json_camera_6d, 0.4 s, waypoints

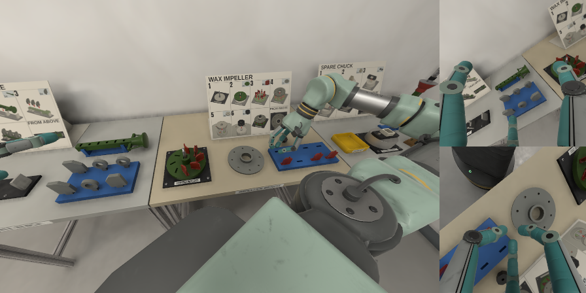R 226 2 573, -35 72 60, -51 -68 53, 22, tips 0 -19 147, 17 9 146, -16 9 147. L -377 -11 248, -3 -38 92, 100 -2 2, 142, tips 0 82 147, 71 -41 147, -71 -41 147. Base. Head -40 46. Camera 519, 0 -70 -72
{"right": {"position": [0.226, 0.002, 0.573], "rotation": [-0.789, 0.120, -0.603, -0.506, -0.683, 0.526], "gripper": 0.022, "thumb": [0.000, -0.019, 0.147], "index": [0.017, 0.009, 0.146], "middle": [-0.016, 0.009, 0.147]}, "left": {"position": [-0.377, -0.011, 0.248], "rotation": [-0.013, -0.925, -0.381, 0.999, -0.024, 0.024], "gripper": 0.142, "thumb": [0.000, 0.082, 0.147], "index": [0.071, -0.041, 0.147], "middle": [-0.071, -0.041, 0.147]}, "base": [0.000, 0.000, 0.000], "head": [-0.690, 0.796]}

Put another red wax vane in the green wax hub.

{"right": {"position": [0.279, 0.013, 0.576], "rotation": [-0.895, -0.161, -0.415, -0.186, -0.711, 0.678], "gripper": 0.022, "thumb": [0.000, -0.020, 0.146], "index": [0.016, 0.010, 0.147], "middle": [-0.016, 0.010, 0.146]}, "left": {"position": [-0.377, -0.011, 0.248], "rotation": [-0.014, -0.925, -0.380, 0.999, -0.025, 0.025], "gripper": 0.142, "thumb": [0.000, 0.082, 0.147], "index": [0.071, -0.041, 0.147], "middle": [-0.071, -0.041, 0.147]}, "base": [0.000, 0.000, 0.000], "head": [-0.690, 0.796]}
